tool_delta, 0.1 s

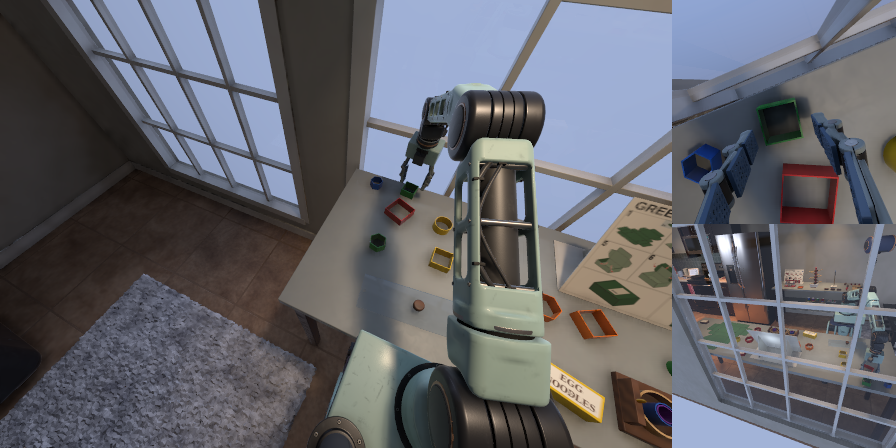R 280 636 633, 5 99 9, 85 0 -52, 65. Base. Camera 710, 0 82 57, 100 0 0

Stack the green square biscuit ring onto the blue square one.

R501495504501500498500
